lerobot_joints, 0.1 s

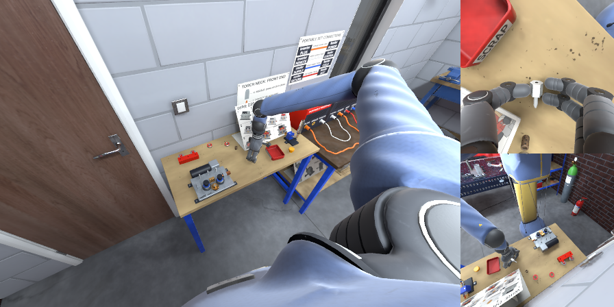R joints 93 57 -123 94 -59 -1 2, 719 -507 11, 0 0 -100, -57 82 0, 21, tips 0 -23 159, 15 22 160, -15 20 160. Torso joints 814. Base. Camera 129 -44 811, 62 -30 -72, -44 -90 0
{"j1.pos": 92.7, "j2.pos": 57.0, "j3.pos": -123.4, "j4.pos": 93.9, "j5.pos": -59.0, "j6.pos": -0.9, "j7.pos": 1.7, "grip.pos": 14, "thumb_x.pos": 0.0, "thumb_y.pos": -23.0, "thumb_z.pos": 158.7, "index_x.pos": 15.2, "index_y.pos": 21.6, "index_z.pos": 159.8, "middle_x.pos": -15.2, "middle_y.pos": 19.9, "middle_z.pos": 160.3, "t1.pos": 814.5, "forward.pos": 0.0, "left.pos": 0.0, "turn_left.pos": 0.0}

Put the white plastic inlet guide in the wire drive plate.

{"j1.pos": 92.7, "j2.pos": 57.1, "j3.pos": -123.4, "j4.pos": 93.9, "j5.pos": -59.0, "j6.pos": -0.9, "j7.pos": 1.7, "grip.pos": 9, "thumb_x.pos": 0.0, "thumb_y.pos": -20.0, "thumb_z.pos": 158.7, "index_x.pos": 15.2, "index_y.pos": 16.6, "index_z.pos": 159.8, "middle_x.pos": -15.2, "middle_y.pos": 15.5, "middle_z.pos": 160.5, "t1.pos": 814.5, "forward.pos": 0.0, "left.pos": -0.1, "turn_left.pos": 0.0}
